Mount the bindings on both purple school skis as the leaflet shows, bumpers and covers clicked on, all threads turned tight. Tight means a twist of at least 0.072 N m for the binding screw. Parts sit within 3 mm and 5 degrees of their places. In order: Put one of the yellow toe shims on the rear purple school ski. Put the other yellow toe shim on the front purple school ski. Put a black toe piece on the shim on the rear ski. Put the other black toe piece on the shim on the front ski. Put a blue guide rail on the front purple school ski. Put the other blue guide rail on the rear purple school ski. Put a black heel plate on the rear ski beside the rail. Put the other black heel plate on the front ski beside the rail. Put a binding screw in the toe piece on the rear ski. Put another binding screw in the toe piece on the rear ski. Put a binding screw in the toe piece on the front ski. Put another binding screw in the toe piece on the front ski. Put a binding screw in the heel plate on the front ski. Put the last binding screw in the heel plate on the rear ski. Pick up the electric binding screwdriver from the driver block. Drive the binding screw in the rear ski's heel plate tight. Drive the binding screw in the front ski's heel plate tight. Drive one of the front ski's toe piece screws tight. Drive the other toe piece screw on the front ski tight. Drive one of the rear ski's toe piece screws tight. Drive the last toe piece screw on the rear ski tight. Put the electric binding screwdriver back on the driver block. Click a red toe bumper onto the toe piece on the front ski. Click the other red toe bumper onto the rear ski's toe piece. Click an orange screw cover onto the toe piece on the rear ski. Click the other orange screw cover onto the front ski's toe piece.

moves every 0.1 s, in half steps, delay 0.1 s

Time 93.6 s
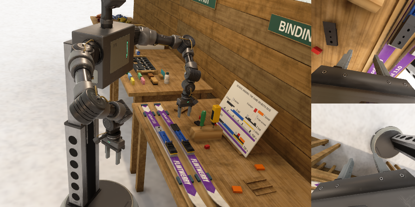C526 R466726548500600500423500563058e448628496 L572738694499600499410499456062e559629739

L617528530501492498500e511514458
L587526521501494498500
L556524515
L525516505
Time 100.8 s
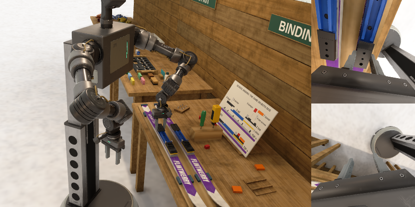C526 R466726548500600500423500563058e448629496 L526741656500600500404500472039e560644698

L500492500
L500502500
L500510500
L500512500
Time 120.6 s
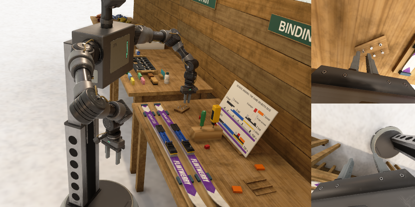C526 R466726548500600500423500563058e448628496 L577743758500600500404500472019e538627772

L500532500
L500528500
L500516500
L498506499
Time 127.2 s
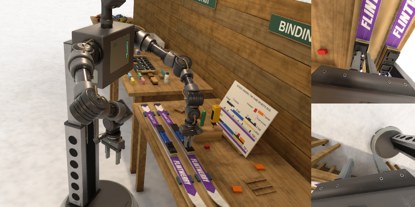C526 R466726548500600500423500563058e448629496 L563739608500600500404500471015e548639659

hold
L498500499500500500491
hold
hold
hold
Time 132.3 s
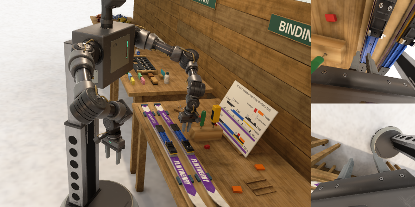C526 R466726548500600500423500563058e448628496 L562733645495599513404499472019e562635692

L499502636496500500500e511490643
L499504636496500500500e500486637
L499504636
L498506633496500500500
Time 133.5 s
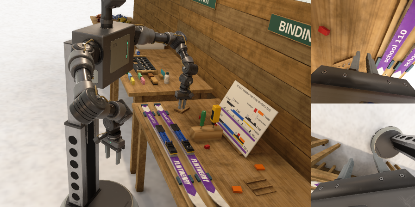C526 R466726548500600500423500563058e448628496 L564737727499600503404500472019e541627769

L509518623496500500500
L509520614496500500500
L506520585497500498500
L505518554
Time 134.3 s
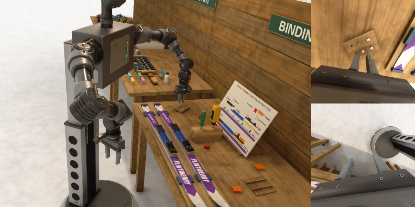C526 R466726548500600500423500563058e448628496 L566742757500600500404500472019e531627779

hold
L500514500
L501528498e516510484
L501534498
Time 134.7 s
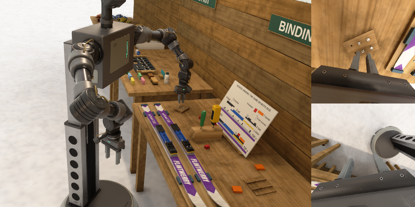C526 R465726548500600500423500563058e448629496 L566744757500600500404500472019e533628777

L503528499
L497516501
hold
hold
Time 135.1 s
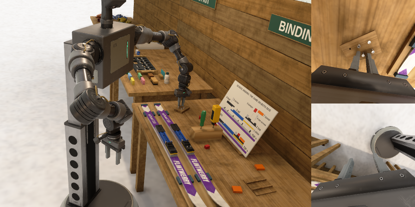C526 R466726548500600500423500563058e448629496 L566749756500600500404500472019e534630775

L500500500500500500488
hold
hold
hold
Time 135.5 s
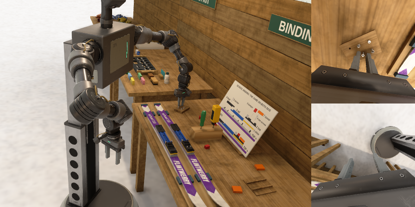C526 R466726548500600500423500563058e448629496 L566749757500600500404500472008e534630775

hold
hold
L500482500
L499464497
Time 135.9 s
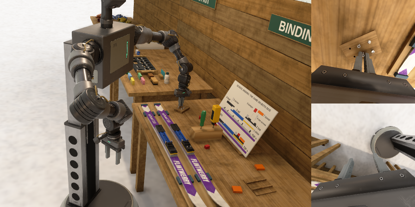C526 R466726548500600500423500563058e448629496 L566749757500600500404500472007e534629776

L500456493
L497460485
L495470458
L491478429
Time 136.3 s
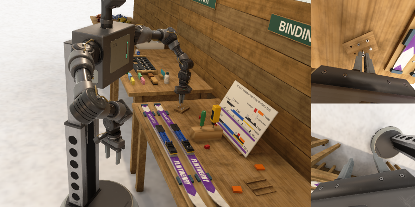C526 R465726548500600500423500563058e448629496 L566741754500600500404500472007e532625778

L488482398
L485484380
L483486367e556512440
L480488368e560514429
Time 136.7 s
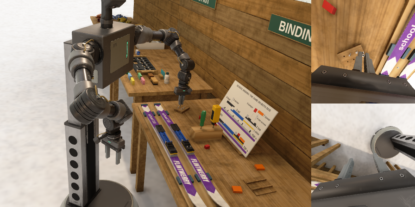C526 R466726548500600500423500563058e448629496 L563737733500600500404500472007e540627770

L482488369e561514420
L482490369e559520412
L483490367e559518400
L481492370
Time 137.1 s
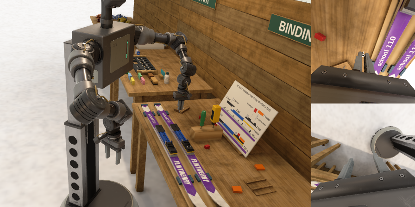C526 R466726548500600500423500563058e448629496 L559735706500600500404500472007e552630752

L483490372
L480492368
L482492369e536514372
L480492368e529508368
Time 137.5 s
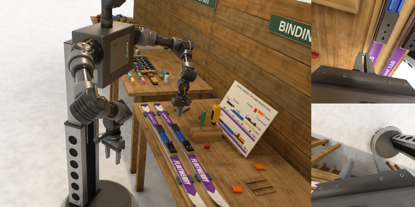C526 R466726548500600500423500563058e448628496 L556733683500600500404500472007e559633735

L481492366
L482492369
L481494370
L481494370
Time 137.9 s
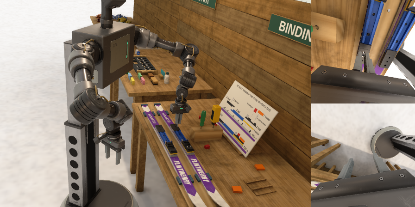C526 R466726548500600500423500563058e448628496 L551732652500600500404500472007e563636702

L480494368e481502366
L481494366501500498500e472500370
L482496369e462500371
L480500372e454500378
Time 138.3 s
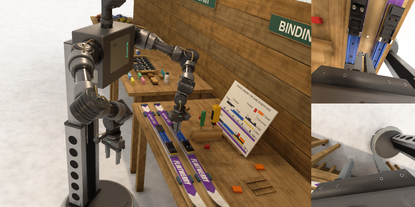C526 R466726548500600500423500563058e448629496 L548731625500600500404500472007e557637675

L483502390
L486506410
L491514444
L496520472
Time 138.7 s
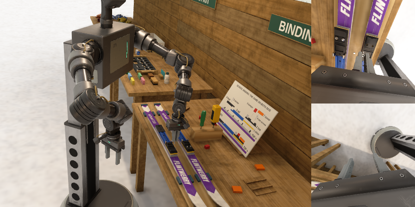C526 R465726548500600500423500563058e448629496 L544732604500600501404500472007e548638657

L501516491
hold
hold
hold
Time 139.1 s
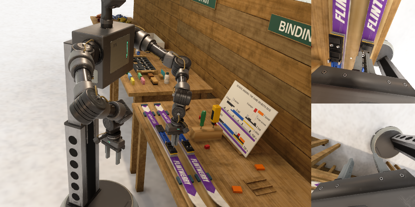C526 R466726548500600500423500563058e448629496 L544734602500600500404500472007e546639656

hold
hold
L502502501
L502504501
L501508503
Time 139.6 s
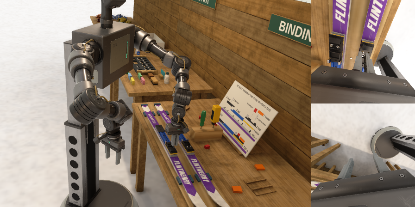C526 R466726548500600500423500563058e448629496 L544734602500600500404500472007e546639656

L499512502
L500512500
L500512500
L500512500
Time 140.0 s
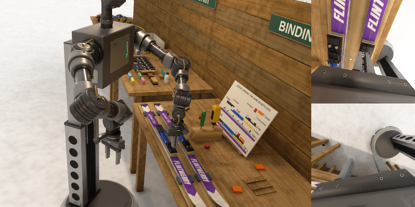C526 R466726548500600500423500563058e448629496 L544737602500600500404500472007e546641656

L500512500
hold
hold
hold
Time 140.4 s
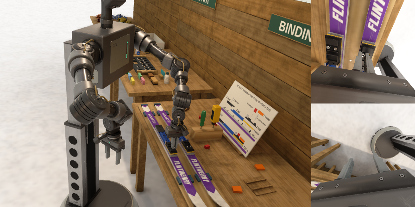C526 R466726548500600500423500563058e448629496 L544738602500600500404500472007e545642655

L499500502500500500508
hold
hold
hold
hold
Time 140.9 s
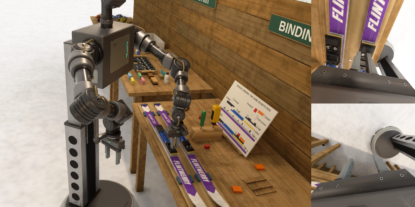C526 R466726548500600500423500563058e448629496 L544739602500600500404500472015e545642655

hold
L501488505
L504478516500500500503
L510476543
L514484575
L520490607e555490604
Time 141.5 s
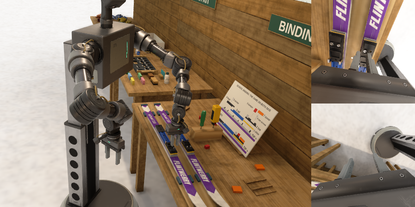C526 R465726548500600500423500563058e448629496 L545735608500600501404501472018e551640664

L525494626e554486620
L526498634e546488627
L524500633e535492630
L523500634e525492631
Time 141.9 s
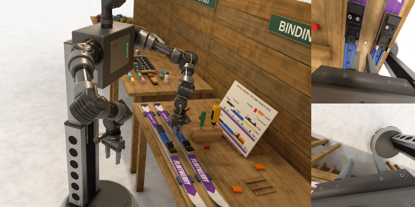C526 R466726548500600500423500563058e448628496 L550734633501600500404500472018e561638689

L523502634e516490630
L526502636e507486634
L525504635499500502500e497486631
L525504635
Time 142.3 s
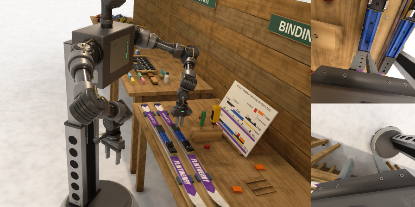C526 R466726548500600500423500563058e448628496 L555734660501600500404500472018e563635716

L524506637
L523506634
L522508632
L524506633e459476608
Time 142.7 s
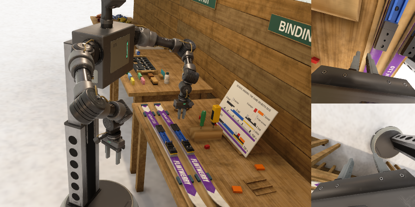C526 R466726548500600500423500563058e448629496 L561735688500600500404500472018e557633742

L523508634
L524508633
L523510634
L524510633
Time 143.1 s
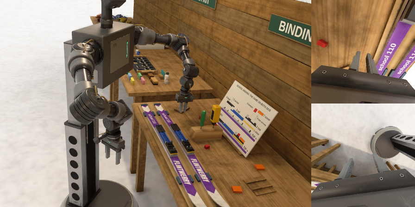C526 R466726548500600500423500563058e448629496 L565737715500600500404500472018e547629762

L523512634
L521514626e460488548
L519516613e471490534
L516518586
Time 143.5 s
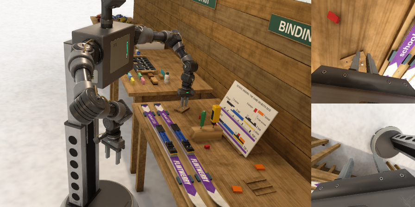C526 R465726548500600500423500563058e448629496 L570740742500600500404500472018e538626772

L510516557
L505510526
hold
L500500500
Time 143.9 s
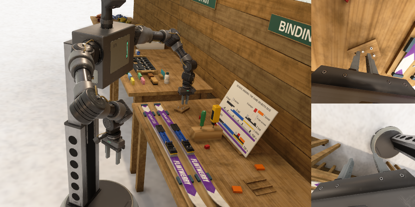C526 R466726548500600500423500563058e448629496 L572742752500600500404500472018e537627774

hold
hold
L500514500
L500528500
L498534499
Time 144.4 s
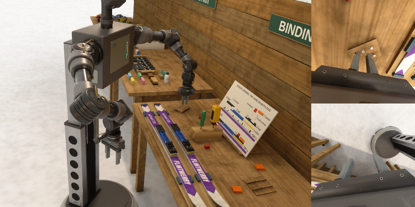C526 R465726548500600500423500563058e448629496 L572744752500600500404500472018e537629773

L501528498
L501518498
L500506500
hold
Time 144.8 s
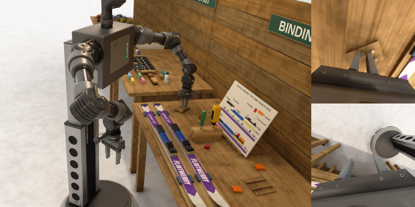C526 R466726548500600500423500563058e448629496 L572749752500600500404500472018e538631771

L498498499500500500488
hold
hold
hold
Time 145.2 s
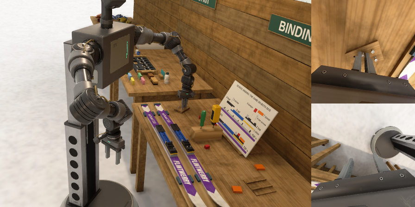C526 R466726548500600500423500563058e448629496 L572749752500600500404500472008e538631771

hold
hold
L500482500
L500464500
